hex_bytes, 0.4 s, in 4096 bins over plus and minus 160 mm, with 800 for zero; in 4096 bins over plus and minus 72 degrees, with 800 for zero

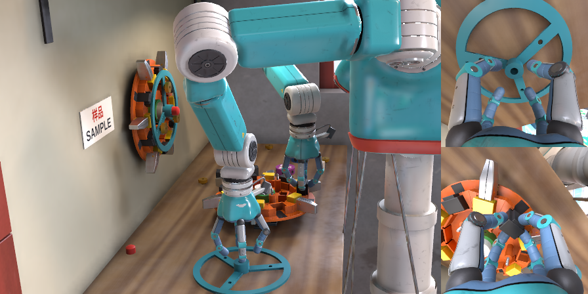R 179 496 1311, 2 99 12, -23 13 -96, 27, tips 0 -22 123, 17 0 123, 0 19 123, -19 0 123. L 17 542 1062, 1 100 1, 100 -1 5, 50, tips 0 32 123, 32 0 124, 0 -31 123, -31 0 123. Base. Camera 592, -1 29 96, 100 5 0

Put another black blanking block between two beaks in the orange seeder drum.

8057F786F758801803E688008187F17E78007ED8067E57ED8118007F88008008008008008009A7800800800800800800800800800800800800800800800
